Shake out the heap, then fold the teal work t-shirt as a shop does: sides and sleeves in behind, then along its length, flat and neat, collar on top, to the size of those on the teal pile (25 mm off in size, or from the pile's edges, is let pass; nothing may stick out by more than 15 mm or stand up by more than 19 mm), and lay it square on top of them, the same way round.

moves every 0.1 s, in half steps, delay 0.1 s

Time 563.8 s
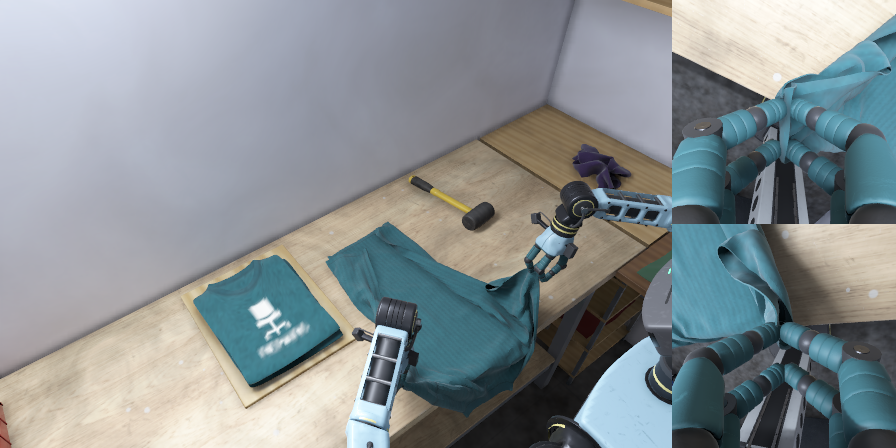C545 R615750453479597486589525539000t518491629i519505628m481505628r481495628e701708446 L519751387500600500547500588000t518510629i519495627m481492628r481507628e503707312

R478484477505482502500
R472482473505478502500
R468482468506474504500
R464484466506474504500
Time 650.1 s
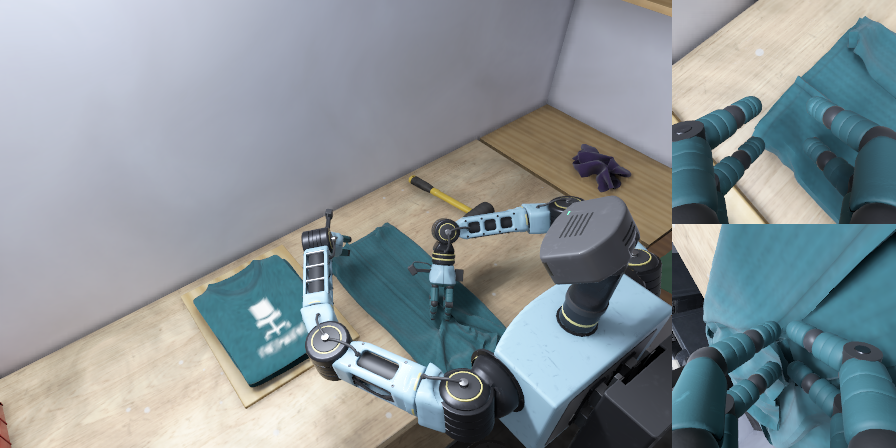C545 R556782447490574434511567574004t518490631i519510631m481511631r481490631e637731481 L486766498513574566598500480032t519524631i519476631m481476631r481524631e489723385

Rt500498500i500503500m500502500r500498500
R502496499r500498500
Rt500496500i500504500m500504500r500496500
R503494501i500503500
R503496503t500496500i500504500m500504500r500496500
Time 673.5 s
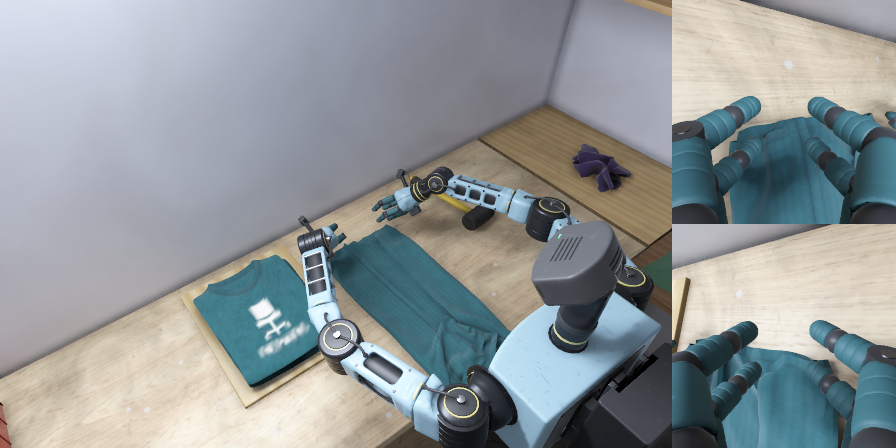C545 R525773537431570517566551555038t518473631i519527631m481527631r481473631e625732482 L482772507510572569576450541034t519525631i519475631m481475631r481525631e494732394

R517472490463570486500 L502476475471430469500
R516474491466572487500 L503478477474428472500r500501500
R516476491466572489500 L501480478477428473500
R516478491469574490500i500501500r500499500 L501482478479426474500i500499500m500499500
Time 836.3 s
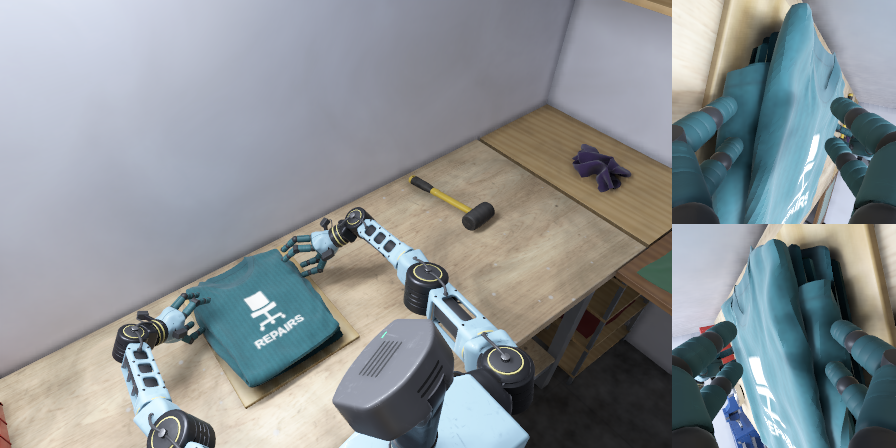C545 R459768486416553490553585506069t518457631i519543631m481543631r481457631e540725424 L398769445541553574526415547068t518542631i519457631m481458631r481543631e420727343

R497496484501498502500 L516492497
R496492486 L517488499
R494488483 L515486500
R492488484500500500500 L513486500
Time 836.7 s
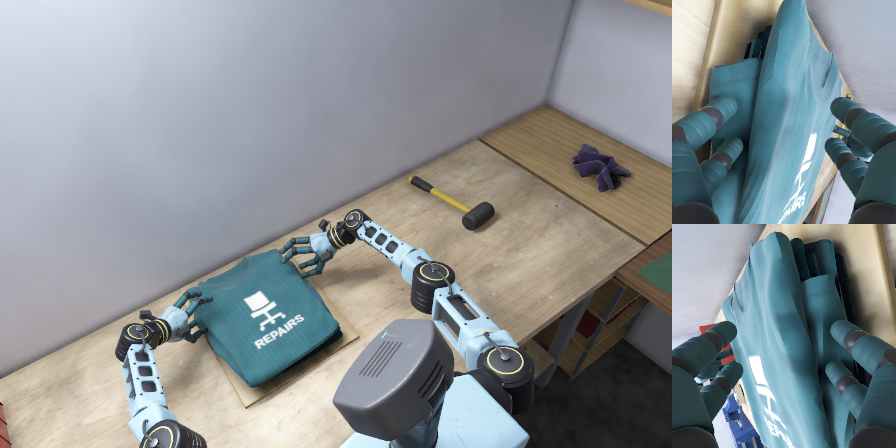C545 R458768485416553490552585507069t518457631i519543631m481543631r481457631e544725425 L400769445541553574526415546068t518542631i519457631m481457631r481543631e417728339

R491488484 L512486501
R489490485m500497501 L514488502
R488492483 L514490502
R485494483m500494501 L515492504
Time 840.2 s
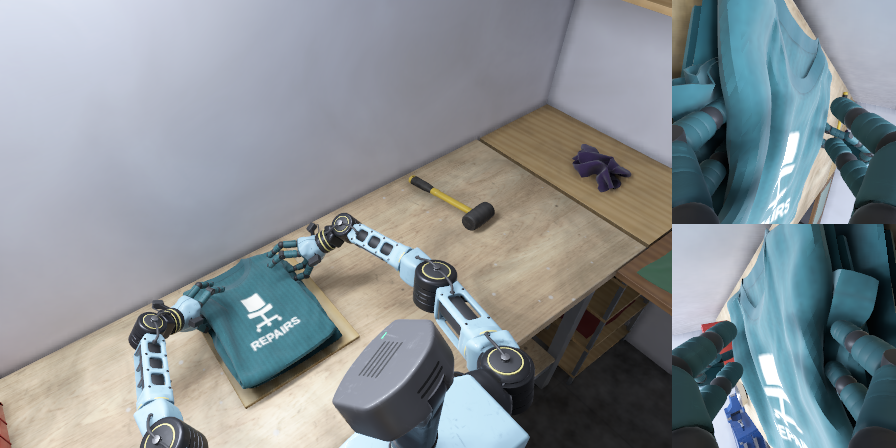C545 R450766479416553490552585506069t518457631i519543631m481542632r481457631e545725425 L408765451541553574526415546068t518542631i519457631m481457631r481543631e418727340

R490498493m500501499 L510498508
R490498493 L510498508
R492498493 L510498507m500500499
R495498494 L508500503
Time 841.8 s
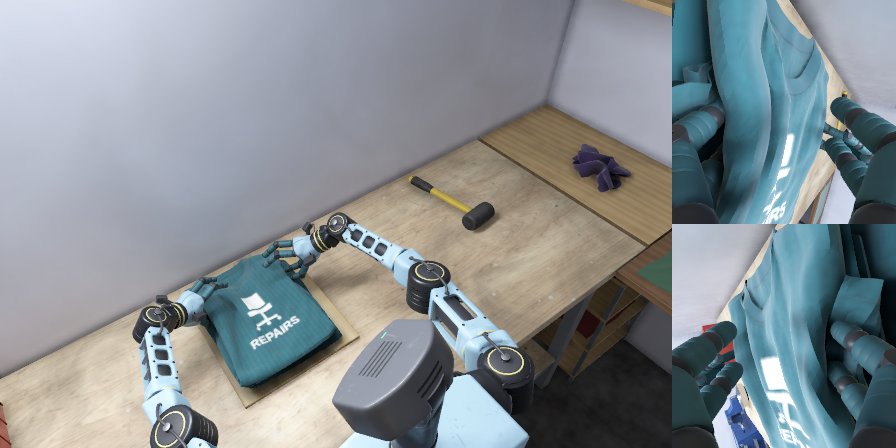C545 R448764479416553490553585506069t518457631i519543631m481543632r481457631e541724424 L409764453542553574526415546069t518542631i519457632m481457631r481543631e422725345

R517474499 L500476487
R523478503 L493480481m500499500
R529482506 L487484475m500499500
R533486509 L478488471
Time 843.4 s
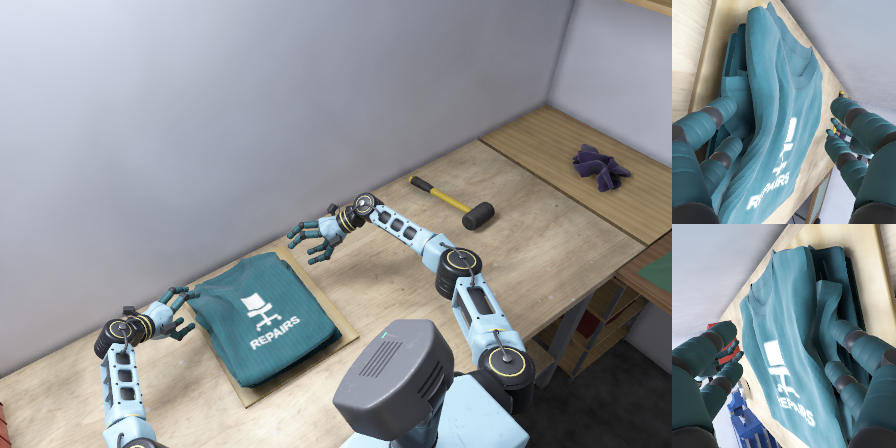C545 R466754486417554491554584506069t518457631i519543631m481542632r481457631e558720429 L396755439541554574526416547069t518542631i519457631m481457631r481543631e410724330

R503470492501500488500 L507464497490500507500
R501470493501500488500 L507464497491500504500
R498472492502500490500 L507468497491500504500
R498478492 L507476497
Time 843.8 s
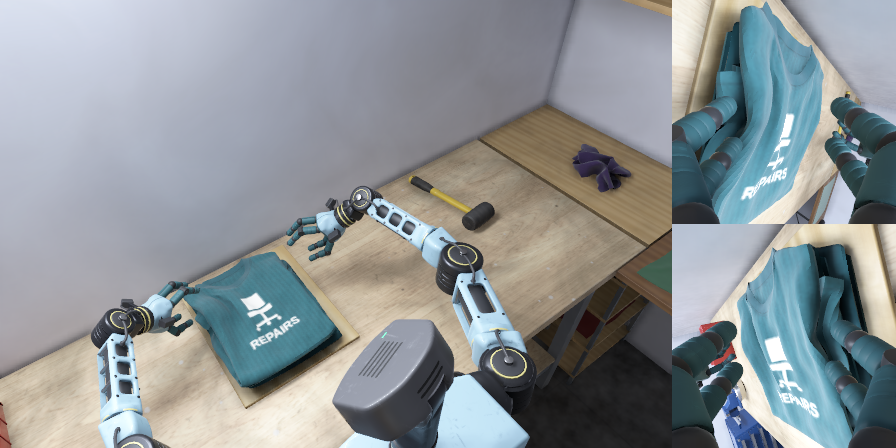C545 R466750485420560491559580507069t518457631i519543631m481542632r481457631e558716429 L396750439539559571529419552069t518542631i519457631m481457631r481543631e409720330

R499486494500500496500 L505482497496500502500
R500492496501500497500 L504490498
hold
hold
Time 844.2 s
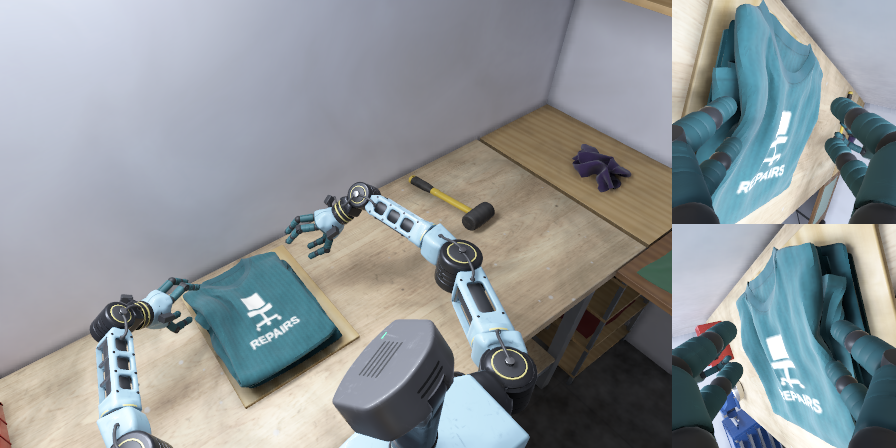C545 R465748485422562491562578507069t518457631i519543631m481542632r481457631e557714429 L397748439538561569529421554069t518542631i519457631m481457631r481543631e409717331

hold
R503494492500502500500m500501500 L506494495498498501500t500501500
R504490489499506498500t500498500i500502500m500502500r500498500 L507490492496494502500t500502500i500499500m500499500r500502500
R506484484497512495500 L514484487494486501500
R508476479496520491500t500497500i500503500m500503499r500497500 L518478483489480501500t500503500i500497500m500497500r500503500
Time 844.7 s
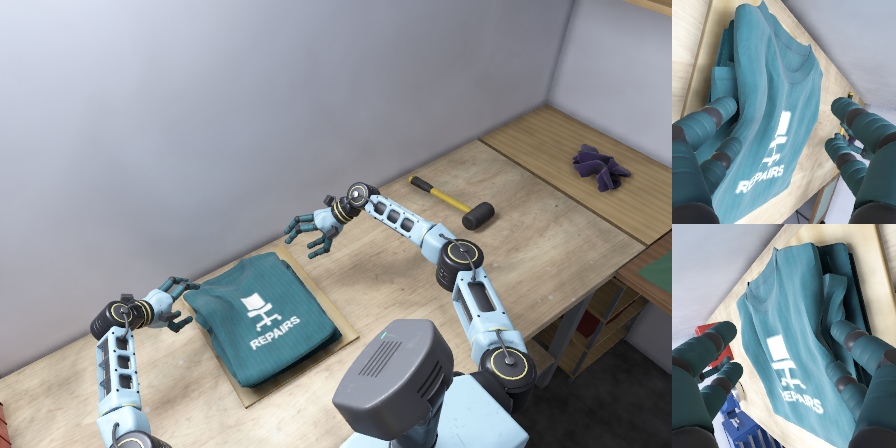C545 R465747484422562492562578506070t518457631i519543631m481543632r481457631e558713430 L397747439537562569529422555069t518543631i519457631m481457631r481543631e409717330

R510468473496526486500 L526470479486472498500
R512464468494532483500t500497500i500503500m500503500r500497500 L529464476484466499500t500503500i500497500m500497500r500503500
R513460466494534483500m500502500e532446498 L531462472481464498500
R512460464492536484500t500497500i500503500m500503500r500497500e526442495 L531460472481462498500t500503500i500497500m500497500r500503500
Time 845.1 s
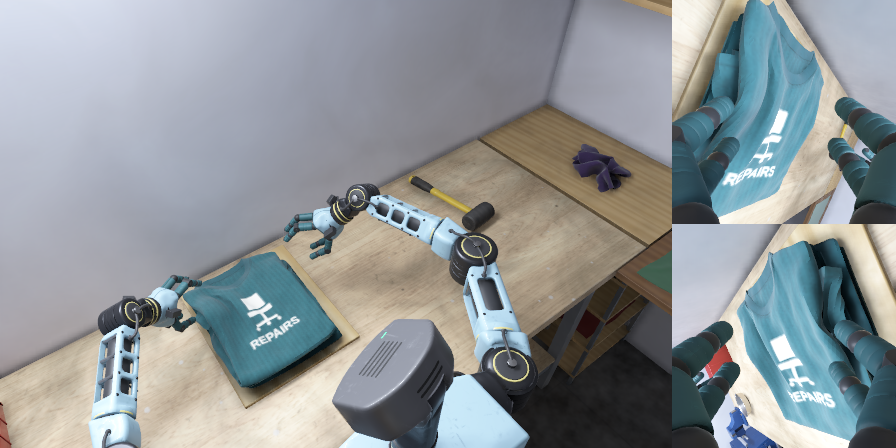C545 R466743481426567501567574496075t518454631i519546631m481546631r481455631e566709430 L400743436527567569520426564075t518546631i519455631m481454631r481546632e405713323

R513460466492536482500 L532460474479462498500
R513460466492536482500t500497500i500503500m500503500r500497500 L533460476479462498500t500503500i500496500m500497500r500503500
R513460466492536482500 L533460476479462498500
R513460466492536482500t500497500i500503500m500503500r500496500 L533460476479462498500t500503500i500497500m500497500r500503500
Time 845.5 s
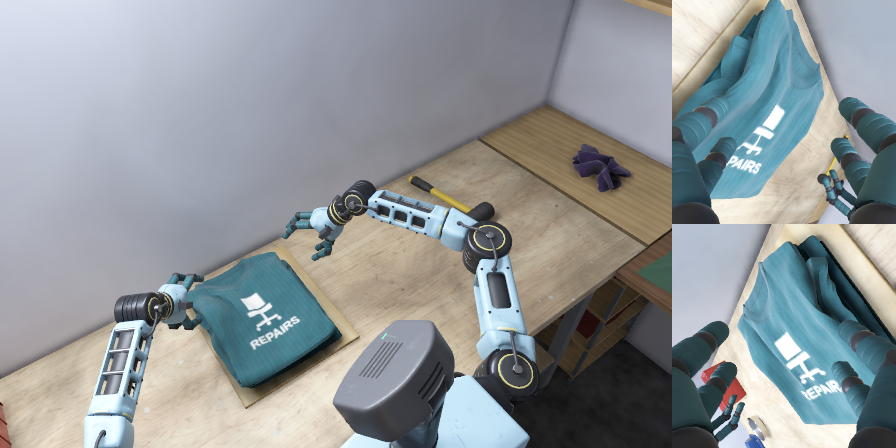C545 R468737475434574512571567478081t518451631i519548631m481548631r481452631e570699429 L405737432513574566504433574081t518549631i519452631m481452631r481548632e404705319

R510460465492534482500r500497500 L530460475479462498500i500498500m500497500
R510458465493534481500t500497500i500504500m500503500r500496500 L530460475481460498500t500503500i500497500m500496500r500504500e515450513
R511458466494536483500i500503500m500503500 L530460475482460499500
R511460466494536483500t500497500i500503500m500504500r500497500 L530460475480460500500t500503500i500496500m500497500r500504500
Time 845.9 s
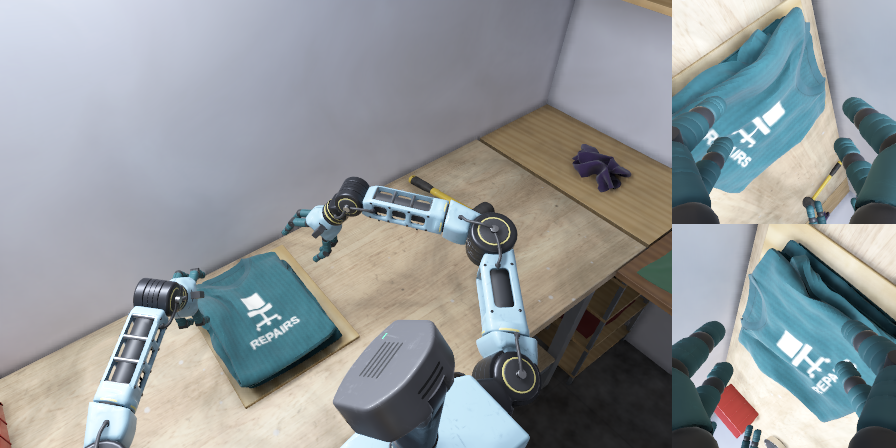C545 R470730470445581520571558460087t518448631i519551631m481551631r481449631e570691427 L410730428500581558486442580086t518552631i519449631m481449631r481551632e405698319

R511460466494536483500i500502500 L530460475479462498500
R510460465492536482500t500497500i500503500m500503500r500497500 L531460477479462498500t500503500i500497500m500497500r500503500
R510460465492536482500 L531460477479462498500i500498500
R508460465492536482500t500498500i500503500m500503500r500497500 L531460477479462498500t500502500i500498500m500497500r500502500
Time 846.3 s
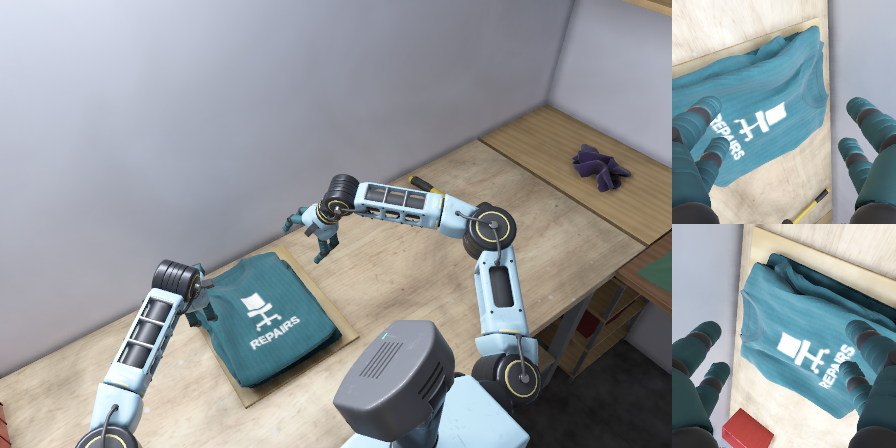C545 R472724465459587527566549444093t518445632i519554631m481554631r481446631e567683424 L414724423488587548467451581093t518555631i519445631m481446631r481555632e408690322

R510464469494532483500m500502500 L528464479482466499500i500498500
R507470472495528485500 L525470482484470499500t500501500
R506478480495520489500 L517478485488478499500
R504484485497514493500 L515486489491484500500
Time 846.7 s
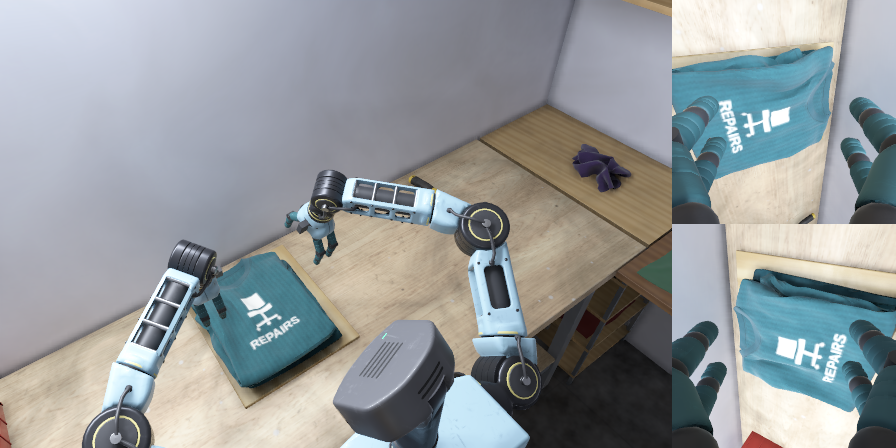C545 R474718460473591530558541430098t518443631i519557631m481557631r481443631e562677421 L418718420480592535451460577097t518557631i519443631m481443631r481556632e413684327

hold
hold
R503498497
L501498497
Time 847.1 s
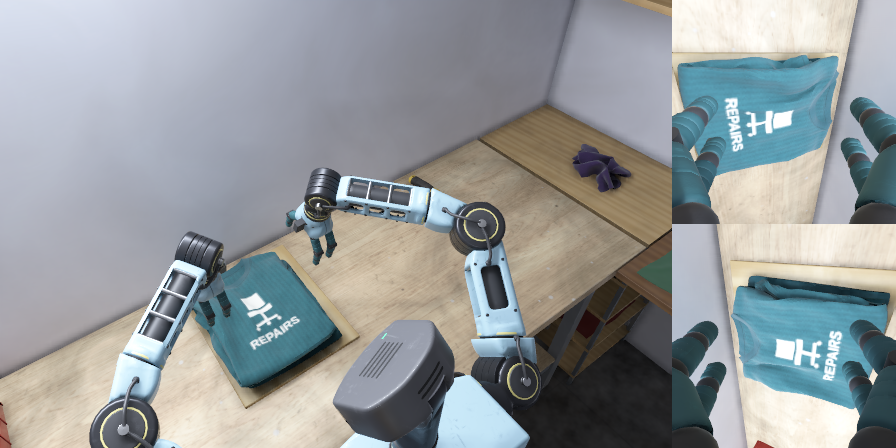C545 R474717458477593530555538425098t518443631i519557631m481557631r481443631e560676420 L420717419478593530445463575098t518557631i519443631m481443631r481557632e415683329

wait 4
R500500500 L499500498
hold
hold
hold
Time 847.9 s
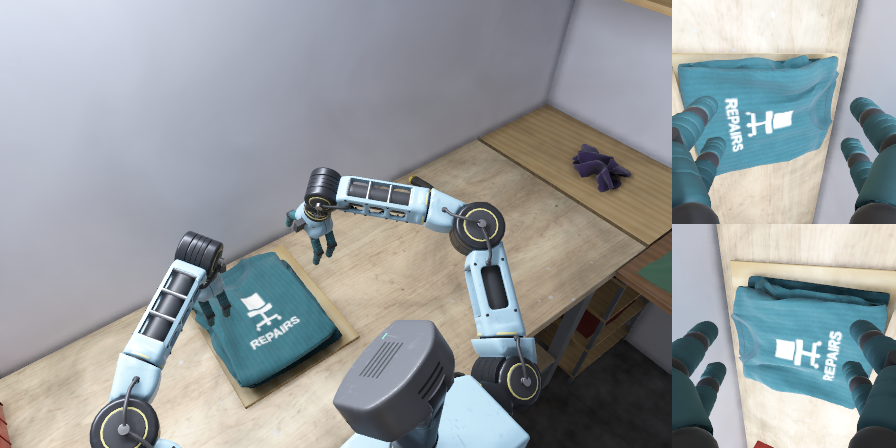C545 R474717458477593530555538425098t518443631i519557631m481557631r481443631e559676420 L420717419478593530445463575098t518557631i519443631m481443631r481557632e415683329

hold
R501502497 L502502499
R501514497e495514498 L502514499e502516504
R501534497e495530498 L502532499e502534504
R501552497e496548500 L501552497e501550502
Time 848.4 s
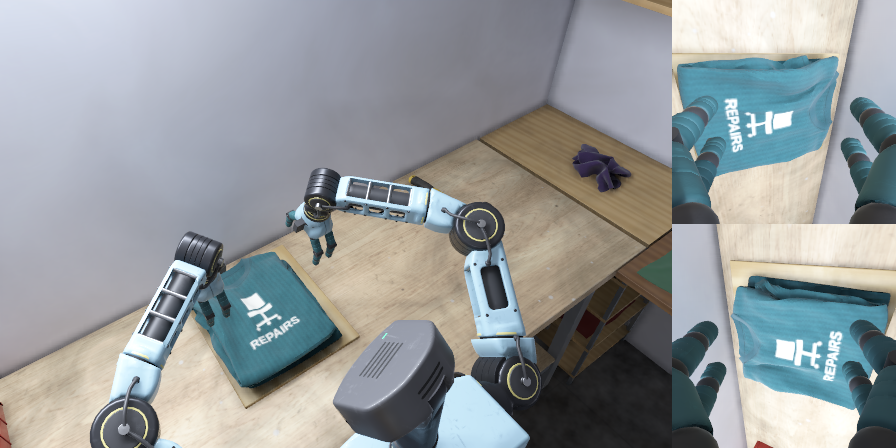C545 R474717458477593530555538425098t518443631i519557631m481557631r481443631e559676420 L420717419478593530445463575098t518557631i519443631m481443631r481557632e415683329

R502564499e496558502 L501564497e498558501
R502562499e496560502 L501564497e498560501
R502558499e496558502 L501560497e499560503
R503552497e496556500 L501552497e502556504
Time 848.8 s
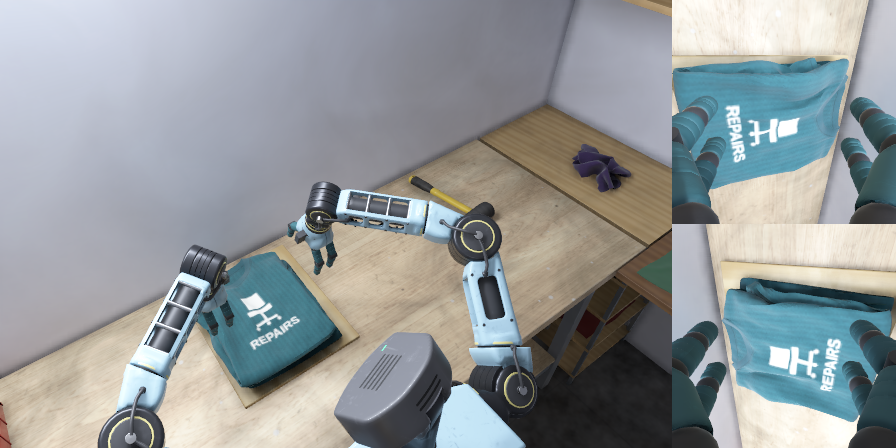C545 R474727459478593530555537426098t518443631i519557631m481557631r481443631e559685420 L420727419478593530445463575098t518557631i519443631m481443631r481557632e415692329

R503548497e496556500 L501546497e502554504
R501538497e493550499 L501536497e504548505
Re493534499
hold
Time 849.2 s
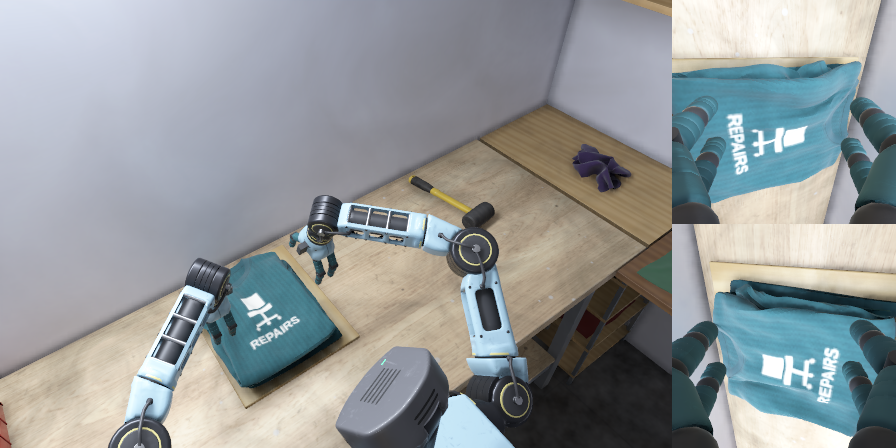C545 R474736458477593530555538425098t518443631i519557631m481557631r481443631e559694420 L420736419478593530445463575098t518557631i519443631m481443631r481557632e415701329

hold
hold
hold
hold
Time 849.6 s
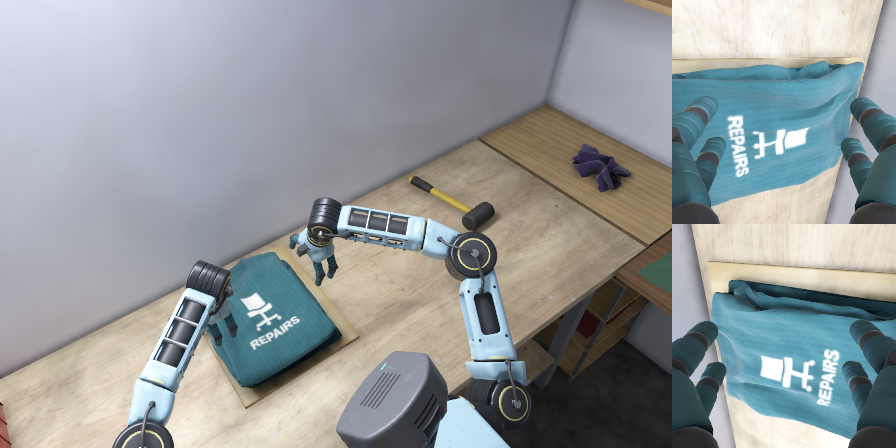C545 R474736458477593530555538426098t518443631i519557631m481557631r481443631e559695420 L420736419478593530445463575098t518557631i519443631m481443631r481557632e415702329

R503500501 L497500499502502499500
R504500505501496502500i500499500m500499500r500502500 L496500500503504501500i500502500m500501500
R505500511504492505500i500500499m500500499r500500499 L488500503505508502500i500499500m500500499
R504500518506488508500i500499500m500499500r500501500 L480500505508512503500i500501500m500500499
R505502526508484512500i500501500r500499500 L471502509513518505500i500499500
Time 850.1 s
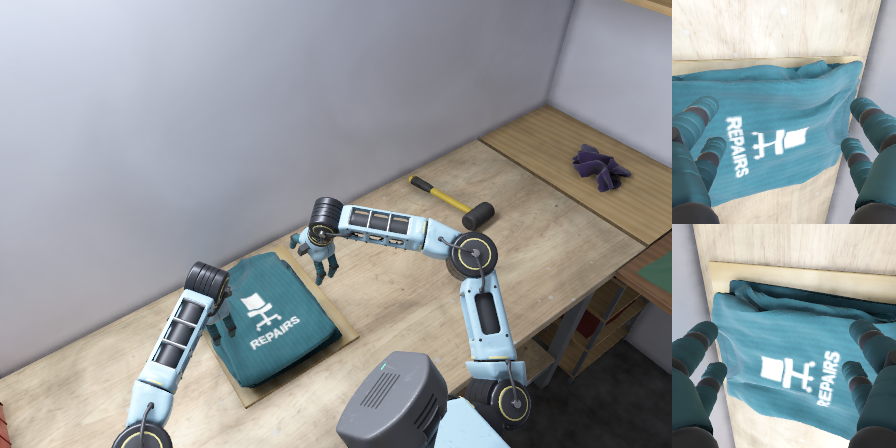C545 R474737459476592530556538427097t518443631i519556631m481557631r481444631e560696420 L419737419478592532447462576097t518557631i519444631m481444631r481557632e415703329

R505502535510480513500i500499501m500499501r500501501 L465502510516522506500i500501501m500501501
R504504538511478515500t500501500i500499500m500500501r500500501 L461504511519526507500t500496501i500507502m500507502r500495501
R503506540512476517500t500499500i500499500m500499500r500501500 L458506515520528506500t500501500i500501500m500501501r500501500
R502508539513476518500t500503501i500494501m500493501r500507501 L458508515520528506500t500497501i500505501m500506501r500496501
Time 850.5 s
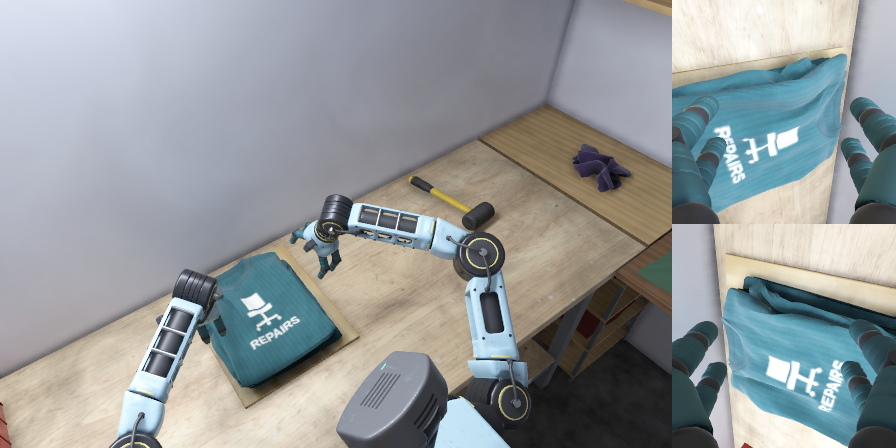C545 R475737465467589532561546435097t518443631i519556631m481556632r481444631e564698422 L413737421480589541457454578096t518557632i519444632m481445631r481556632e411705325

R502510539515476517500t500499500i500501500m500501500r500499500 L459508517520528506500t500502499i500497499m500498499r500503499
R500510538515474517500t500504500i500494501m500496501r500505501 L463510515520528506500t500497500i500504500m500504500r500496500
R499512536513474518500t500501499i500502499m500502499r500498499 L465510516520528506500t500500499i500498499m500497499r500501499
R496514535513474518500t500502500i500495500m500495500r500505500 L465514516520528506500t500497500i500504500m500504500r500496500
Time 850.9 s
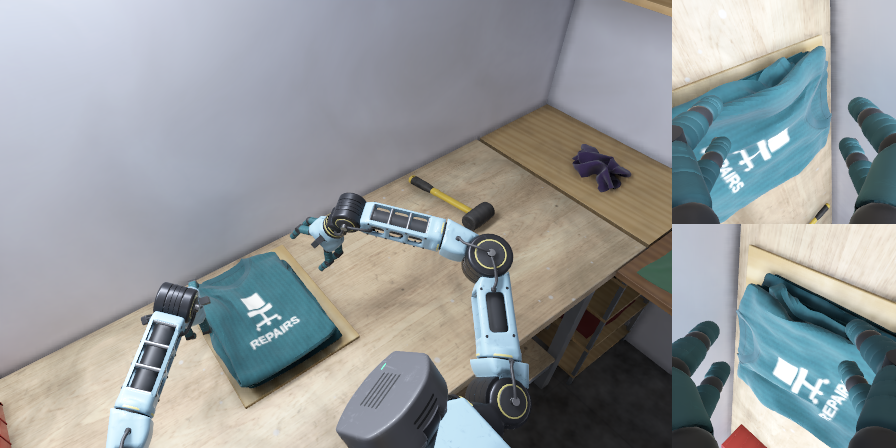C545 R474739472454583533564556448094t518444632i519554632m481554632r481446632e570703424 L407738425485583554472444578093t518556632i519446632m481447632r481555632e407710321

R493516534513476518500t500499499i500502499m500503499r500498499 L466514518520528506500t500500499i500497499m500497499r500501499
R490516531513476518500m500502499 L470514520520528506500
R490516531513476518500t500500499m500502499 L472516520521528508500t500501500i500498500
R488518527513474518500r500499500 L474516521523528507500i500499500m500499500
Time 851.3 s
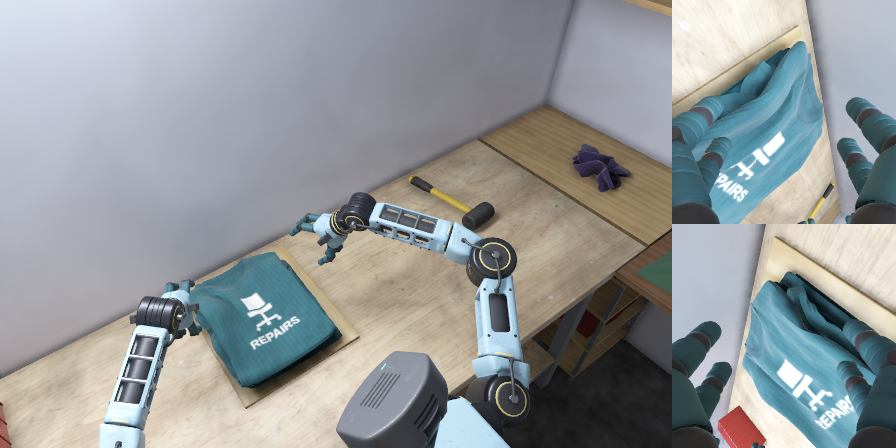C545 R473741478441575531565566462091t518445631i519553631m481554631r481447631e573709426 L401741429493576564487435575091t518554631i519446631m481447631r481554631e405715318

R487518528511474519500t500501500 L477516522522528505500t500499500r500499500
R486520526509474520500 L479520521521526503500t500499500r500499500
R483524525507476521500t500501501i500499500m500499500r500501500 L481522522522526499500m500501500
R481528522506476522500 L482528524523526498500i500501500
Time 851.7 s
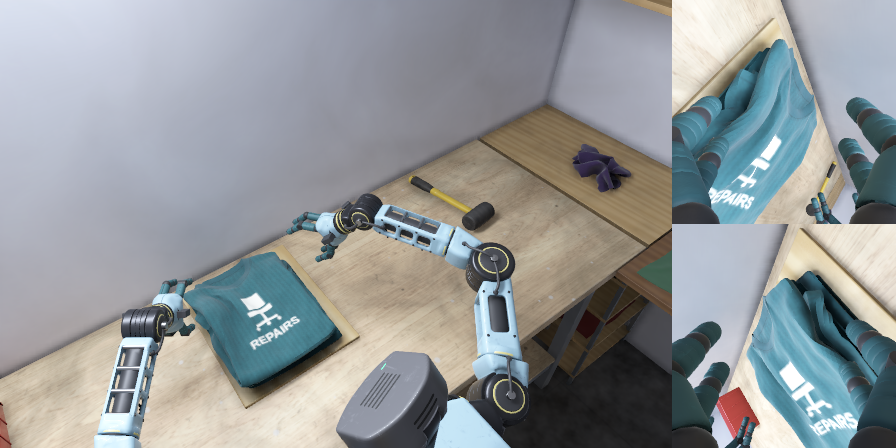C545 R470744483430567526562575476092t518446631i519554631m481554631r481446631e574715428 L397743433502568574500426568092t518554631i519446631m481446631r481554631e403721317

R479532521505476524500t500502500m500498500 L484532523524526495500t500499500r500499500
R478538519505476524500t500501500i500499500m500499500r500501500 L484538523524526495500t500495501i500506501m500506501r500493501
R476542520505476524500i500498500m500498500 L484542523524526495500t500498500i500502500m500501500r500498500
R475544518504476522500i500499500m500499500r500501500 L487546524524524495500t500497501i500505501m500506501r500495501
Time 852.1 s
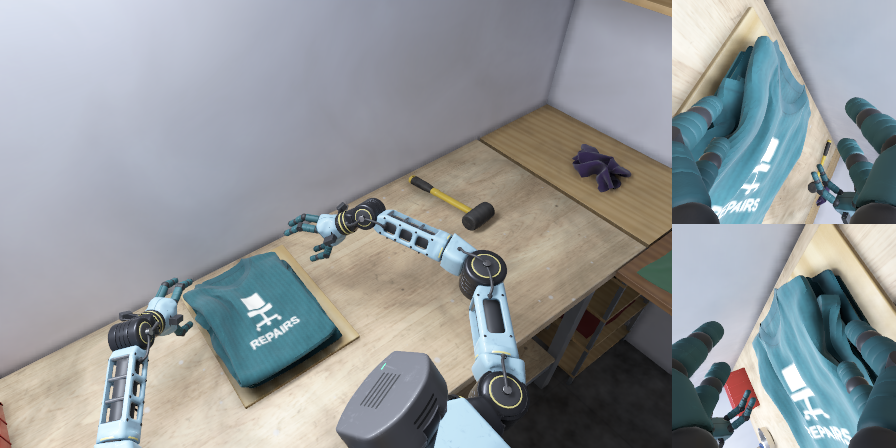C545 R466749487419556517555583487089t518448631i519553631m481553631r481447631e571724429 L395748437515558580508418557089t518552631i519447631m481447631r481552631e403729319

R474542516504478522500t500501500i500499500m500498500 L490546522524524495500t500501500i500499500m500500499r500501500
R477538513502480519500m500499500r500501500 L491542519521520497500m500499500
R482532508503484516500 L493534514517516499500i500498499
R488524503503490512500 L498524510513512499500i500499499
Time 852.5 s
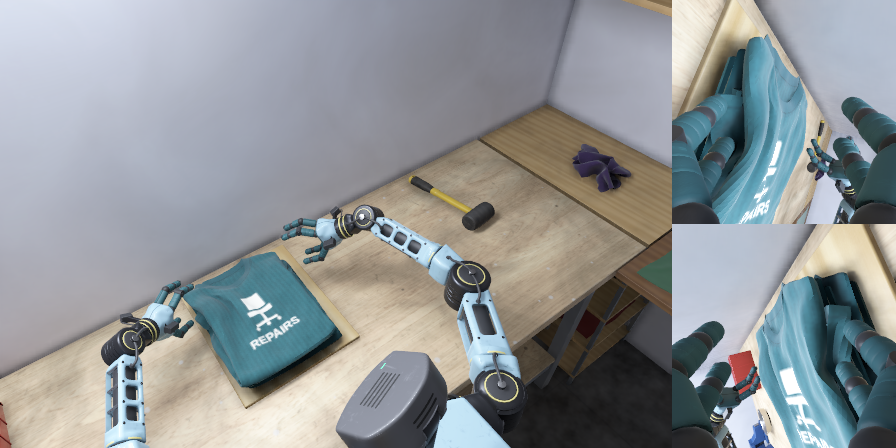C545 R462756490412546506546589495088t518448631i519552631m481551631r481447631e563733430 L392756442528546584513411544086t518551632i519449632m481450631r481550632e405738324

R491516500502494508500 L501516506508508498500
hold
R498502496501498502500
hold
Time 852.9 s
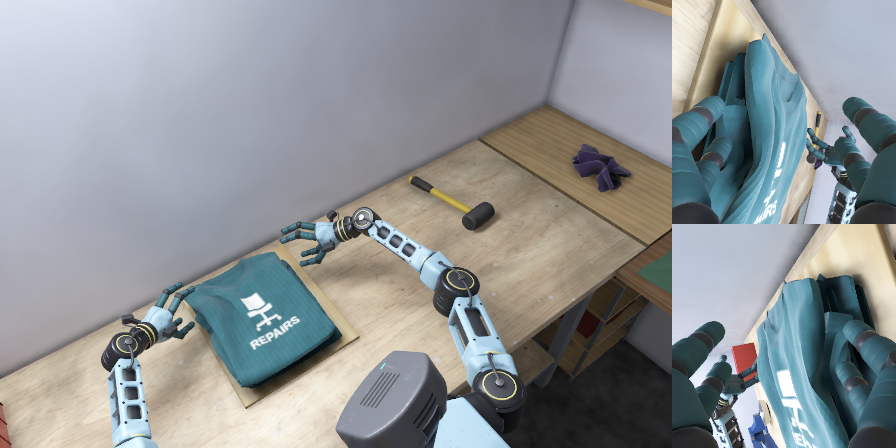C545 R460759491409541502541591498088t518448631i519552631m481551631r481448631e558737429 L392759443533541585515409539087t518551632i519448631m481448631r481551632e408741328

hold
hold
L505498496
L507498497
L511500495
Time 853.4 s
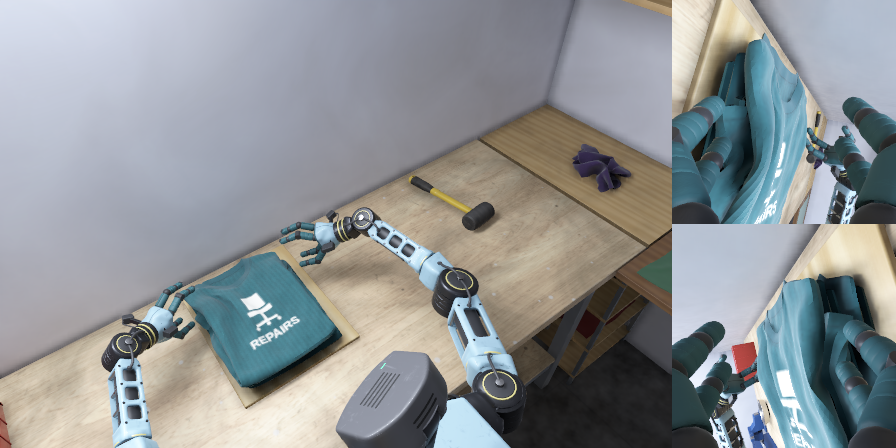C545 R460759491409541502541591499088t518448631i519552631m481551631r481448631e558737429 L392759443533541585515409538087t518551632i519448631m481448631r481551632e408741328

R503498497 L517502494
L522502494503500501500
L527502496
L529502500
